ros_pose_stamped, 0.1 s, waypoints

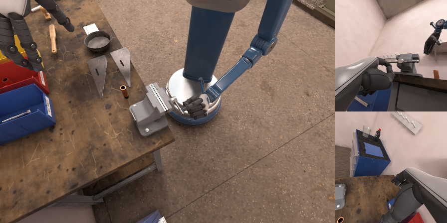R 739 -386 1261, 0 0 -100, 100 0 0, 136, tips 21 -15 175, 30 148 177, 6 149 178, -18 150 173, -40 147 146. L 598 -23 829, 65 -76 -10, -54 -36 -76, 0, tips 47 -111 134, 41 -156 172, 8 -57 91, -14 -53 83, -31 -53 77. Camera 1017 34 1581, -46 -13 -88, -29 96 1
right_pose: {position: {x: 0.7390, y: -0.3864, z: 1.2606}, orientation: {x: -0.707, y: -0.707, z: 0.000, w: 0.001}}
right_gripper: {position: 0.1363}
right_thumb: {thumb_x: 0.0212, thumb_y: -0.0155, thumb_z: 0.1753}
right_index: {index_x: 0.0299, index_y: 0.1484, index_z: 0.1770}
right_middle: {middle_x: 0.0056, middle_y: 0.1491, middle_z: 0.1780}
right_ring: {ring_x: -0.0178, ring_y: 0.1497, ring_z: 0.1727}
right_little: {little_x: -0.0399, little_y: 0.1470, little_z: 0.1459}
left_pose: {position: {x: 0.5980, y: -0.0232, z: 0.8290}, orientation: {x: -0.478, y: 0.566, z: -0.671, w: 0.003}}
left_gripper: {position: 0.0000}
left_thumb: {thumb_x: 0.0466, thumb_y: -0.1108, thumb_z: 0.1341}
left_index: {index_x: 0.0413, index_y: -0.1564, index_z: 0.1719}
left_middle: {middle_x: 0.0077, middle_y: -0.0571, middle_z: 0.0906}
left_ring: {ring_x: -0.0141, ring_y: -0.0533, ring_z: 0.0834}
left_little: {little_x: -0.0313, little_y: -0.0532, little_z: 0.0771}

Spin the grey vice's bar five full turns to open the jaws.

right_pose: {position: {x: 0.7390, y: -0.3867, z: 1.2607}, orientation: {x: -0.707, y: -0.707, z: 0.000, w: 0.000}}
left_pose: {position: {x: 0.6055, y: -0.0310, z: 0.8292}, orientation: {x: -0.481, y: 0.568, z: -0.668, w: 0.003}}
left_thumb: {thumb_x: 0.0477, thumb_y: -0.1112, thumb_z: 0.1348}
left_index: {index_x: 0.0413, index_y: -0.1563, index_z: 0.1720}
left_middle: {middle_x: 0.0077, middle_y: -0.0571, middle_z: 0.0905}
left_ring: {ring_x: -0.0144, ring_y: -0.0533, ring_z: 0.0841}
left_little: {little_x: -0.0309, little_y: -0.0534, little_z: 0.0782}
